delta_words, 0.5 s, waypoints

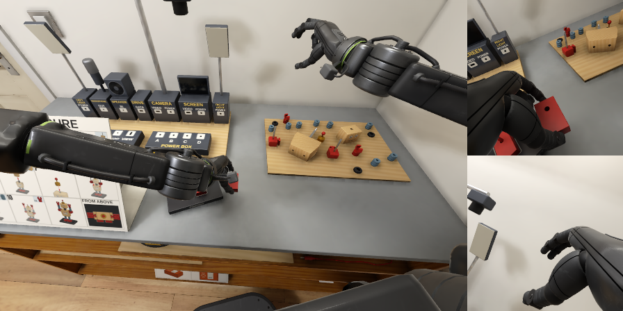R 158 168 495, -44 59 68, -8 -78 63, 57, tips 13 4 105, 20 74 105, 5 74 105, -8 33 55, -18 33 50. L -6 419 285, 39 92 -1, -4 1 -100, 30, tips 13 -9 105, 13 -66 105, 5 -37 54, -8 -35 49, -18 -33 44. Base. Head -12 48. Camera 1345, 0 74 67, 100 0 0

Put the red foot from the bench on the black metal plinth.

R right 0 open 1t500499500i500500500m500500500r500500500l499500500 L left 127 up 54 away 3 ccw 16 close 15t501484498i501515498m500499499r500499499l500499499 B500500500
